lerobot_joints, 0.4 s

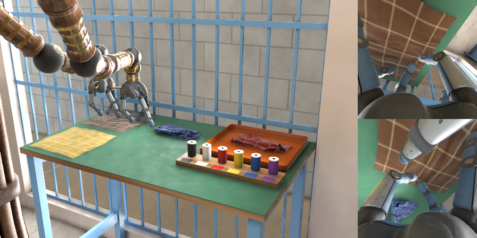R joints -33 40 25 50 -16 -87 36, 751 30 6, 0 0 -100, 93 -38 0, 13, tips 0 -16 177, 137 0 165, 0 16 174, -136 0 166. L joints -34 41 62 65 -35 -87 -42, 757 217 7, 0 0 -100, -93 38 0, 16, tips 0 17 179, 145 0 158, 0 -19 178, -146 0 158. Torso joints 515. Base. Camera -658 -1056 618, 81 49 -33, 51 -86 -2
{"right_j1.pos": -33.4, "right_j2.pos": 39.6, "right_j3.pos": 25.2, "right_j4.pos": 50.3, "right_j5.pos": -15.8, "right_j6.pos": -87.1, "right_j7.pos": 36.4, "right_grip.pos": 6, "right_thumb_x.pos": 0.0, "right_thumb_y.pos": -15.8, "right_thumb_z.pos": 176.8, "right_index_x.pos": 137.2, "right_index_y.pos": 0.0, "right_index_z.pos": 165.1, "right_middle_x.pos": -0.2, "right_middle_y.pos": 16.3, "right_middle_z.pos": 173.9, "right_ring_x.pos": -135.7, "right_ring_y.pos": 0.0, "right_ring_z.pos": 166.3, "left_j1.pos": -33.5, "left_j2.pos": 40.8, "left_j3.pos": 62.1, "left_j4.pos": 64.8, "left_j5.pos": -35.0, "left_j6.pos": -87.0, "left_j7.pos": -41.8, "left_grip.pos": 8, "left_thumb_x.pos": 0.0, "left_thumb_y.pos": 16.6, "left_thumb_z.pos": 178.6, "left_index_x.pos": 145.4, "left_index_y.pos": 0.0, "left_index_z.pos": 157.9, "left_middle_x.pos": -0.3, "left_middle_y.pos": -18.8, "left_middle_z.pos": 178.2, "left_ring_x.pos": -145.8, "left_ring_y.pos": -0.2, "left_ring_z.pos": 157.7, "t1.pos": 515.4, "forward.pos": 0.0, "left.pos": 0.0, "turn_left.pos": 0.0}

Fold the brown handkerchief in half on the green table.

{"right_j1.pos": -33.3, "right_j2.pos": 39.7, "right_j3.pos": 25.1, "right_j4.pos": 50.1, "right_j5.pos": -15.8, "right_j6.pos": -87.0, "right_j7.pos": 36.4, "right_grip.pos": 41, "right_thumb_x.pos": 0.0, "right_thumb_y.pos": -49.3, "right_thumb_z.pos": 178.7, "right_index_x.pos": 146.0, "right_index_y.pos": 0.0, "right_index_z.pos": 157.2, "right_middle_x.pos": -0.2, "right_middle_y.pos": 49.8, "right_middle_z.pos": 178.4, "right_ring_x.pos": -145.8, "right_ring_y.pos": 0.0, "right_ring_z.pos": 157.7, "left_j1.pos": -33.4, "left_j2.pos": 40.8, "left_j3.pos": 62.1, "left_j4.pos": 64.6, "left_j5.pos": -35.0, "left_j6.pos": -87.0, "left_j7.pos": -41.8, "left_grip.pos": 37, "left_thumb_x.pos": 0.0, "left_thumb_y.pos": 47.7, "left_thumb_z.pos": 178.6, "left_index_x.pos": 145.7, "left_index_y.pos": 0.0, "left_index_z.pos": 157.6, "left_middle_x.pos": -0.3, "left_middle_y.pos": -47.2, "left_middle_z.pos": 178.7, "left_ring_x.pos": -146.2, "left_ring_y.pos": -0.2, "left_ring_z.pos": 157.4, "t1.pos": 515.4, "forward.pos": 0.0, "left.pos": -0.1, "turn_left.pos": 0.0}
